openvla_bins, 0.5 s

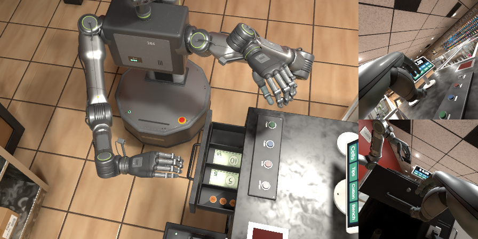R -16 161 1311, 86 23 46, 51 -30 -80, 46, tips 18 23 148, 25 87 150, 5 87 149, -15 89 145, -33 91 130. L 306 -58 1151, 40 89 23, -26 -13 96, 50, tips 18 -22 148, 25 -89 149, 5 -89 149, -15 -90 145, -32 -92 130. Camera 2118, -6 -47 -88

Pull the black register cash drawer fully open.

164 139 147 128 128 128 62 128 132 128 128 120 128 128 123 128 128 123 128 128 123 128 128 128 128 128 128 128 111 128 128 128 128 128 128 128 128 128 128 128 128 128 128 128
